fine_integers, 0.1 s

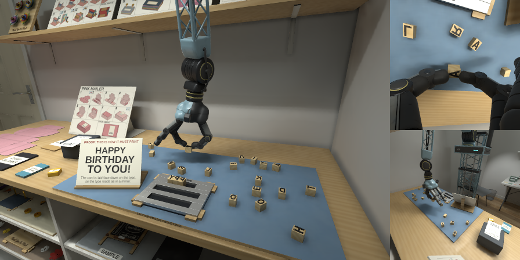R 679 22 82, 0 16 -99, 0 99 16, 16, tips 0 -22 158, 30 113 166, 0 17 160, -30 113 166. Camera 16 -167 374, 92 22 -31, 23 -97 -3
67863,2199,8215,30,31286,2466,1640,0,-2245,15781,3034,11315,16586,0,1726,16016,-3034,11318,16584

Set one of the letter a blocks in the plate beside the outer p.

65278,-1014,8201,-6550,30977,2624,152,0,-2090,15767,3034,11278,16612,0,1509,15907,-3034,11281,16609
